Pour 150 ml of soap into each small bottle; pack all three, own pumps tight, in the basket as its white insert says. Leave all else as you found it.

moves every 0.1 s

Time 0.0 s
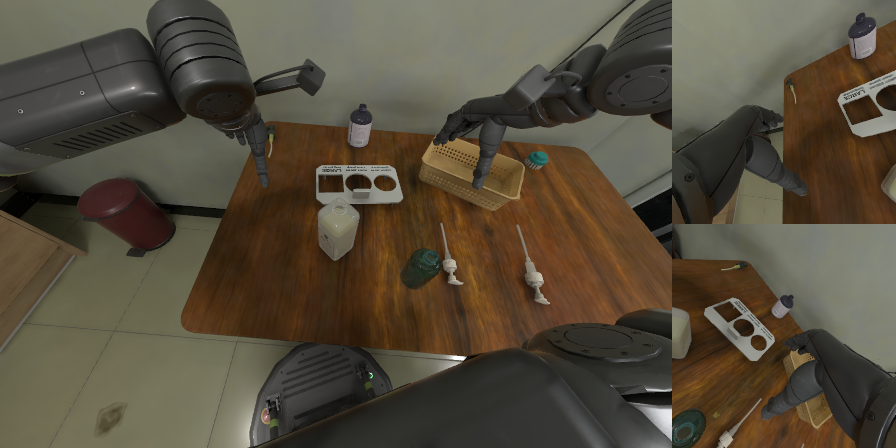C557 R559566329500600500471500596096t515488623i521606624m504606625r487607622l472604602e632532264 L469573334500600500529500404096t515512623i521394624m504394625r487393622l472396602e404539279 E483548

R499499499 L499499499
L500500499500501499500
L501501499499502497500
L502503498499504494500
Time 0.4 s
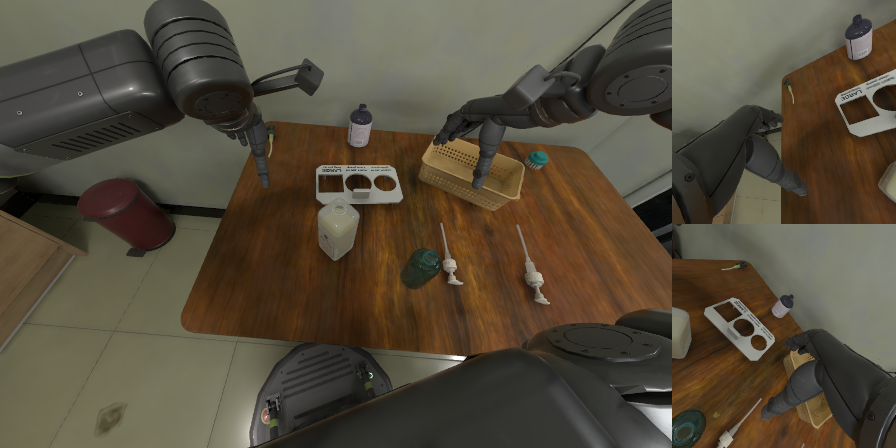C557 R559566329500600500471500596096t515488623i521606624m504606625r487607622l472604602e632532264 L469574334502600499528498404096t515512623i521394624m504394625r487393622l472396602e403539278 E483548

L503504498498506491500
L505506498497508488500
L506508499496510486500
L507510498496511485500
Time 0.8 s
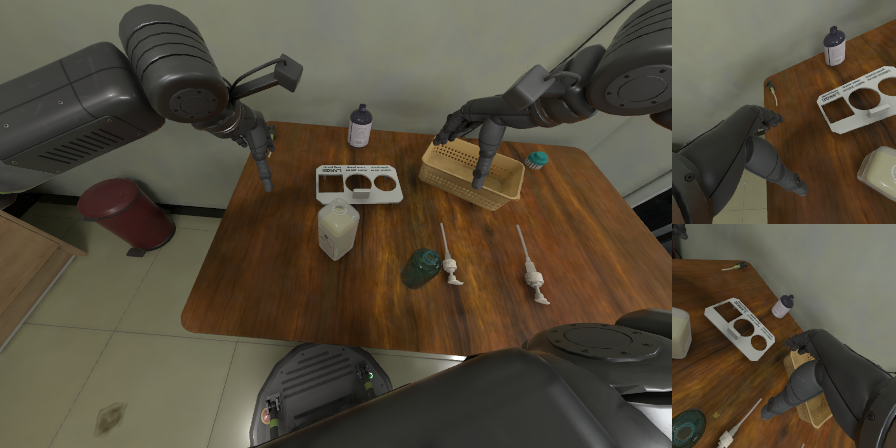C557 R559566329500600500471500596096t515488623i521606624m504606625r487607622l472604602e632532264 L472577333519598493515490402096t515512623i521394624m504394625r487393622l472396602e399545276 E483548

L506510498496511484500
L507510498496511484500
L507510499496511484500
L508510499496511484500
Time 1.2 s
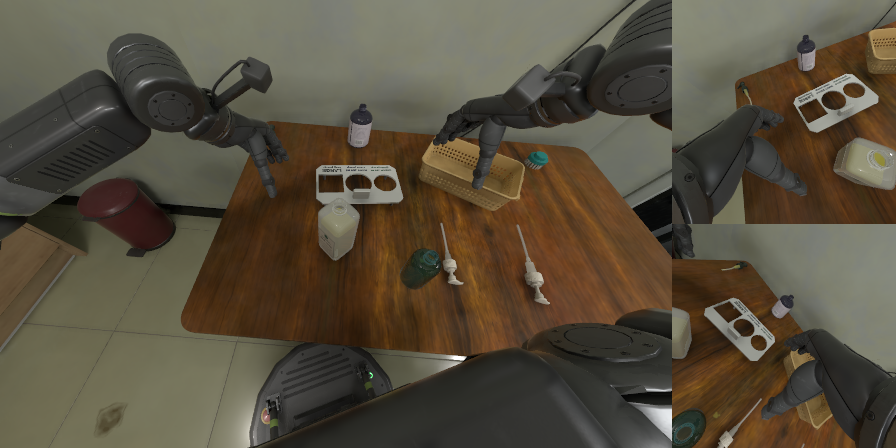C557 R559566329500600500471500596096t515488623i521606624m504606625r487607622l472604602e632532264 L476581333538591483496483402096t515512623i521394624m504394625r487393622l472396602e395555273 E483548

L507510499496511484500
L507511499496511483500
L507511499496511483500
L508511499496511484500
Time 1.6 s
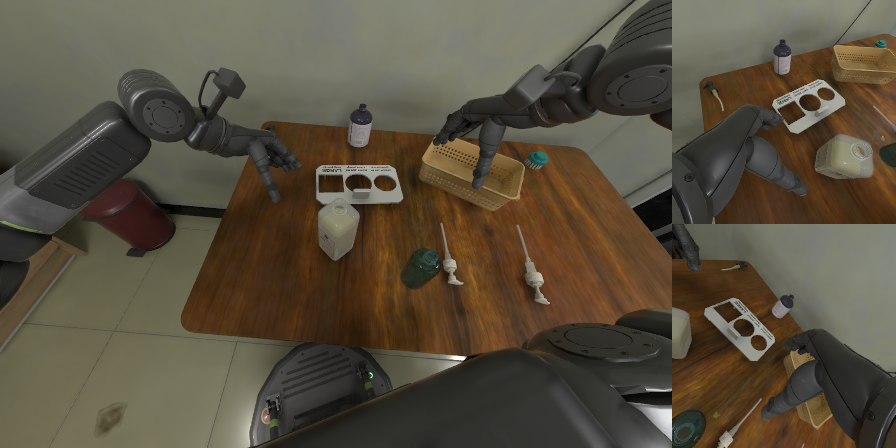C557 R559566329500600500471500596096t515488623i521606624m504606625r487607622l472604602e632532264 L480585332554579470477480405096t515512623i521394624m504394625r487393622l472396602e394565270 E483548

L508511499497511484500
L508511499497510484500
L508510499496510484500
L509510499496511484500
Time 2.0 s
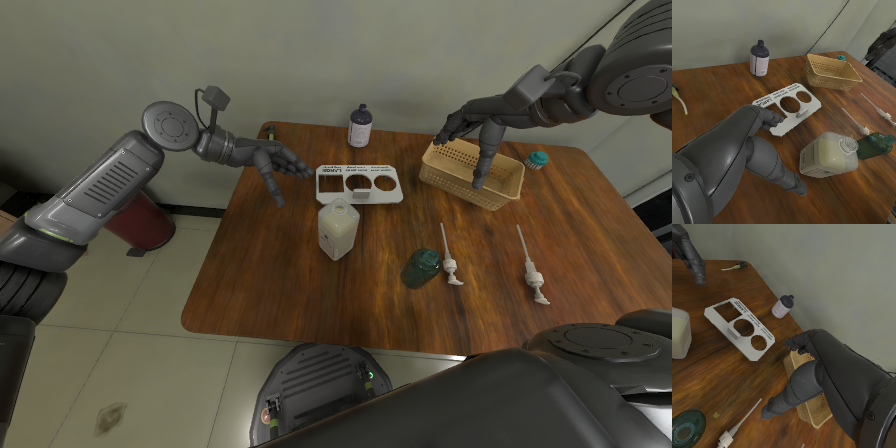C557 R559566329500600500471500596096t515488623i521606624m504606625r487607622l472604602e632532264 L484589332564564458459483411096t515512623i521394624m504394625r487393622l472396602e397576269 E483548

L509511499496511484500e515521502
L509512499496511484500
L509512499496511484500
L509512499496511484500
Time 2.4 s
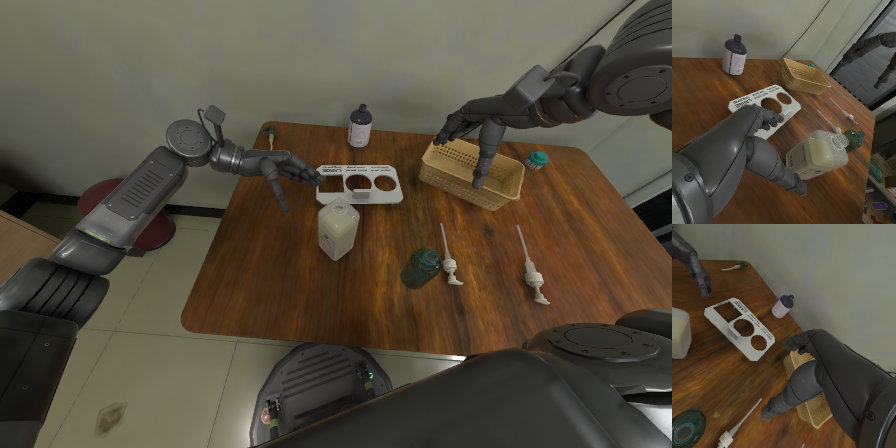C557 R559566329500600500471500596096t515488623i521606624m504606625r487607622l472604602e632532264 L488594331569546444442489419096t515512623i521394624m504394625r487393622l472396602e404584270 E483548

L509511498496511484500
L509510498496511485500
L508509499497509487500
L506506499498507491500
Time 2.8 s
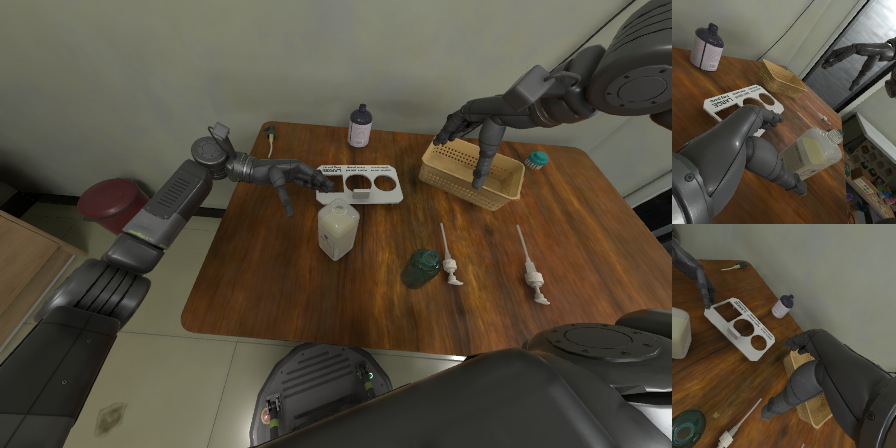C557 R559566329500600500471500596096t515488623i521606624m504606625r487607622l472604602e632532264 L491597331568529433430498429096t515512623i521394624m504394625r487393622l472396602e415591273 E483548

L504504499499505494500
L502502499499503497500
hold
hold
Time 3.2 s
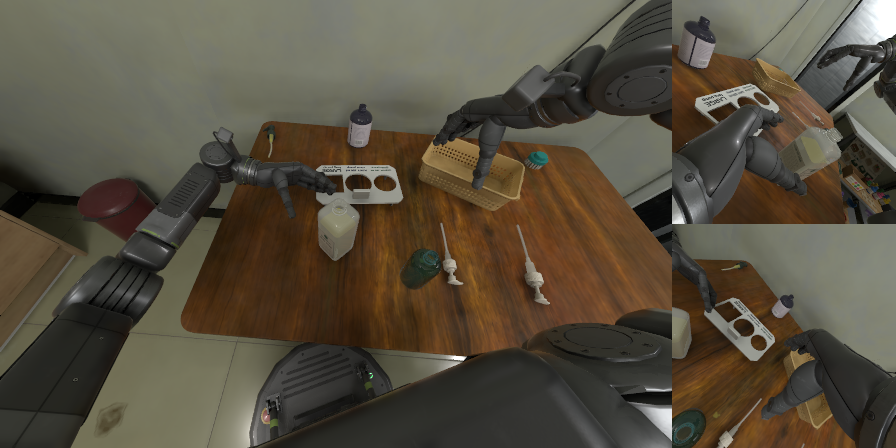C557 R559566329500600500471500596096t515488623i521606624m504606625r487607622l472604602e632532264 L492599331566526430427500431096t515512623i521394624m504394625r487393622l472396602e419592274 E483548

hold
hold
L500499499500500499500
hold
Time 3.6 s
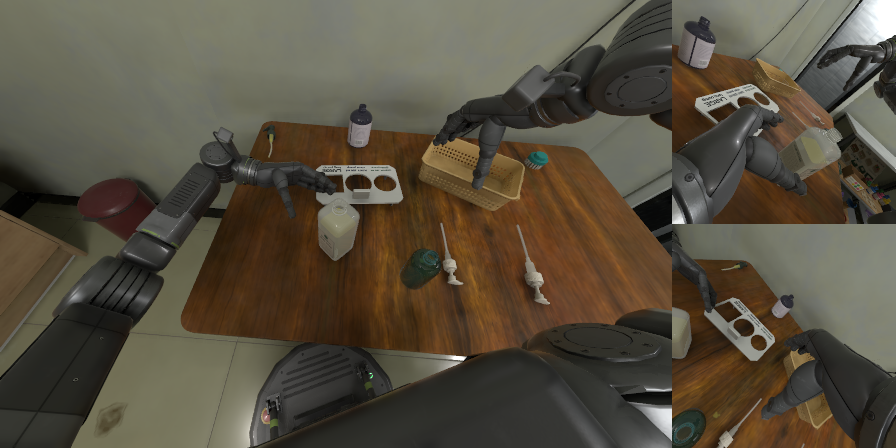C557 R559566329500600500471500596096t515488623i521606624m504606625r487607622l472604602e632532264 L492599331566525430427500431096t515512623i521394624m504394625r487393622l472396602e419592274 E483548

L501500498
L503501496500501500500
L507503493500502500500
L512505490501503500500m500501500r500501500
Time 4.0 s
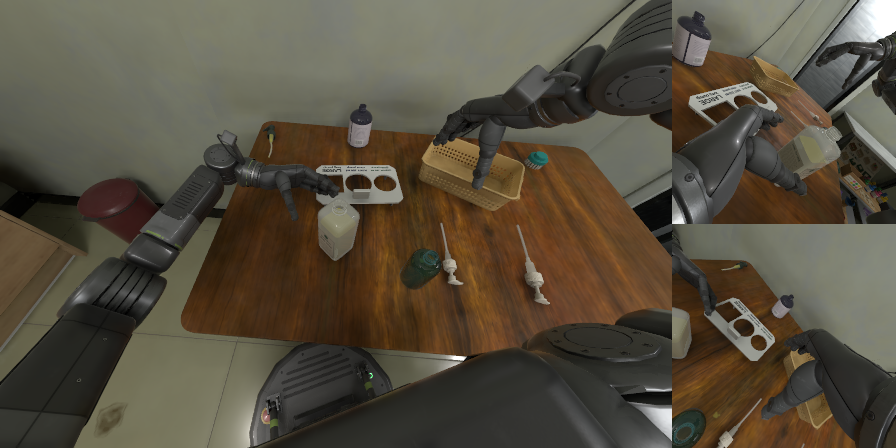C557 R559566329500600500471500596096t515488623i521606624m504606625r487607622l472604602e632532264 L494600329565525429426500433096t515512623i521394624m504394625r487393622l472396602e420592274 E483548

L516506486501503500500t500496501i500505501m500505500r500505500l500503502
L518507482500503500500
L518507479t500496501i500505501m500505500r500505500l500503502
L518507478500501500500t500494501i500503500m500501500r500502500l500502501e498512490
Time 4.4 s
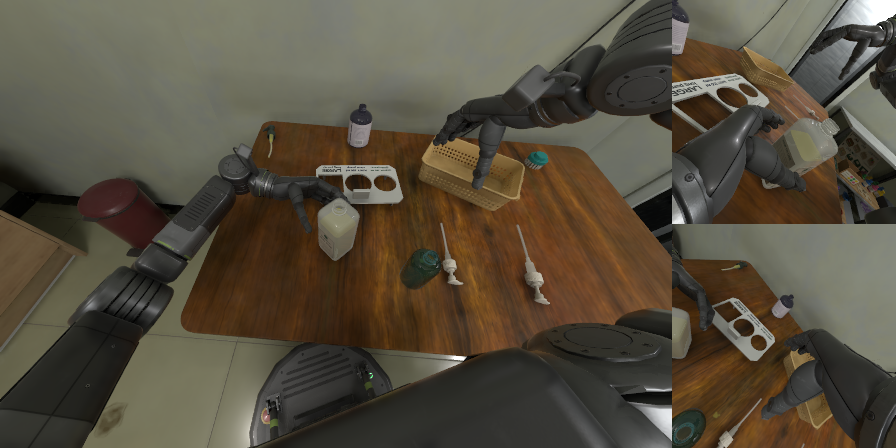C557 R559566329500600500471500596096t515488623i521606624m504606625r487607622l472604602e632532264 L502603322563526426424500435093t515508624i521400625m504399625r488399622l472399604e421597272 E483548

L516506479t500486502i500507501m500502500e497510491
L514505481t500499500i500499500m500501500e498509492
L512504485t500504499e499508493
L508503489
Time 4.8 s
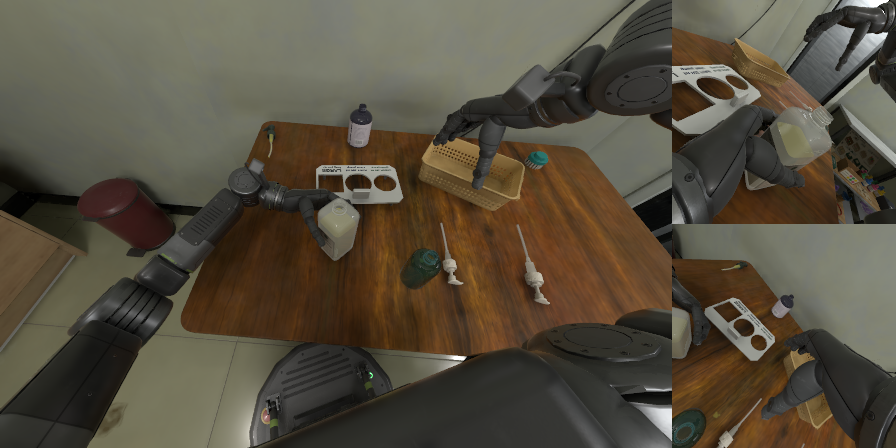C557 R559566329500600500471500596096t515488623i521606624m504606625r487607622l472604602e632532264 L507605315563526426424500435089t515504625i521400626m504400625r488399622l472400605e420600268 E483548

L504501494
R499498499
hold
Lt500496500i500503500m500503500r500503500
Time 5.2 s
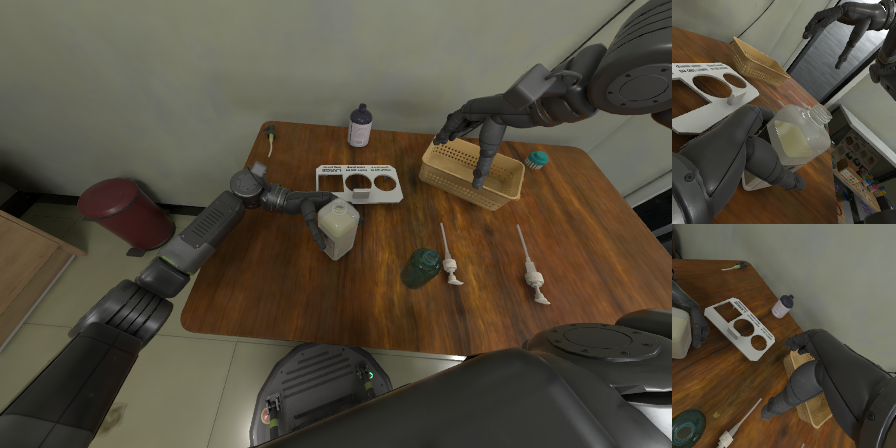C557 R559566329500600500471500596096t515488623i521606624m504606625r487607622l472604602e632531264 L508605314563526426424500435091t515506624i521400626m504400625r488399622l472400605e420601268 E483548

Lt500494500i500505500m500505500r500505500l500501500
Lm500505500r500505500
Lt500495500i500504500m500505500r500505500l500499500
Lt500494500i500504500m500505500r500505500l500501501
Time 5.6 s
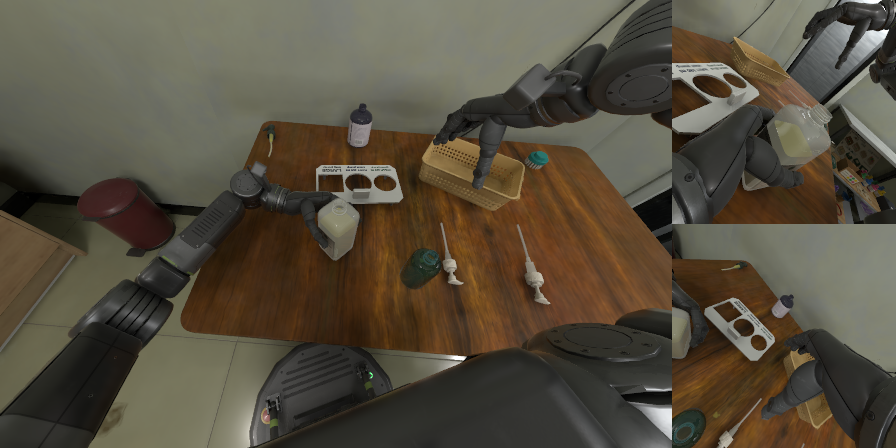C557 R559566329500600500471500596096t515488623i521606624m504606625r487607622l472604602e632531264 L508605314563526426424500435078t515499624i521406626m504407625r488406622l472400604e420601268 E483548

Lt500494500i500504500m500505500r500505500l501506503
Lt500494500i500504500m500505500r500505500l500502501
Lt500495500i500504500m500505500r500505500l500503501
Lt500499500i500504500m500505500r500505500l500502501
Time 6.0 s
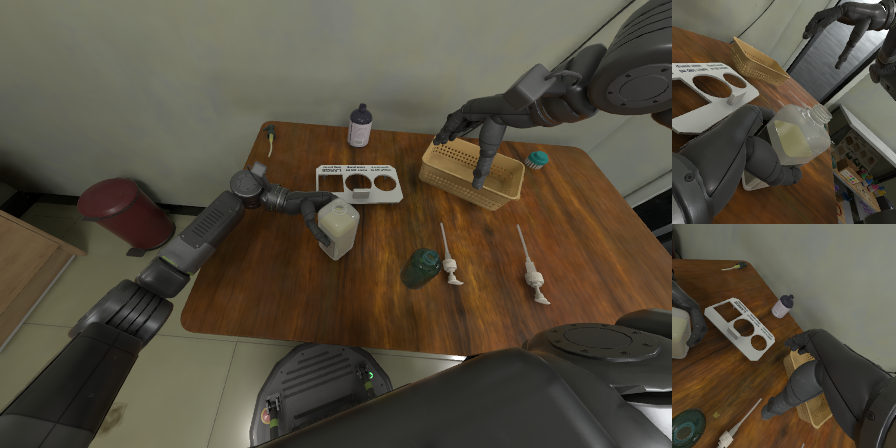C557 R559566329500600500471500596096t515488623i521606624m504606625r487607622l472604602e632531264 L508605314563526426424500435067t515494624i521411626m504413625r488412622l472404607e420601268 E483548

Lt500501500i500504500m500505500r500505500l500501500
Lt500501500i500504500m499500500r500505500l500504502
Li500504500m500499500r500505500
Li500504500m500499500r500499500l500506501
